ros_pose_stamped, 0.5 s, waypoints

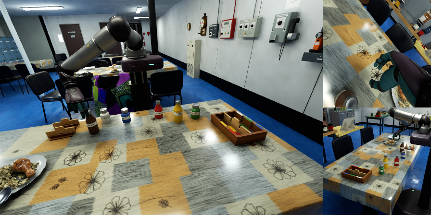R 420 -312 925, 1 1 -100, 93 37 1, 39, tips 15 20 124, 24 74 125, 7 74 125, -10 40 66, -21 39 60. Base. Camera 1138 -37 1256, -88 16 -44, 20 98 -6
pose: {position: {x: 0.4200, y: -0.3118, z: 0.9254}, orientation: {x: 0.562, y: 0.827, z: 0.006, w: 0.001}}
gripper: {position: 0.0388}
thumb: {thumb_x: 0.0152, thumb_y: 0.0198, thumb_z: 0.1243}
index: {index_x: 0.0239, index_y: 0.0735, index_z: 0.1253}
middle: {middle_x: 0.0066, middle_y: 0.0737, middle_z: 0.1254}
ring: {ring_x: -0.0098, ring_y: 0.0404, ring_z: 0.0658}
little: {little_x: -0.0213, little_y: 0.0387, little_z: 0.0596}
base: {forward: 0.0000, left: 0.0000, turn_left: 0.000}

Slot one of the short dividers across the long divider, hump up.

pose: {position: {x: 0.2836, y: -0.4803, z: 0.8960}, orientation: {x: 0.662, y: 0.750, z: 0.002, w: 0.002}}
gripper: {position: 0.0392}
thumb: {thumb_x: 0.0154, thumb_y: 0.0199, thumb_z: 0.1243}
index: {index_x: 0.0243, index_y: 0.0739, index_z: 0.1256}
middle: {middle_x: 0.0066, middle_y: 0.0738, middle_z: 0.1254}
ring: {ring_x: -0.0099, ring_y: 0.0408, ring_z: 0.0653}
little: {little_x: -0.0211, little_y: 0.0388, little_z: 0.0596}
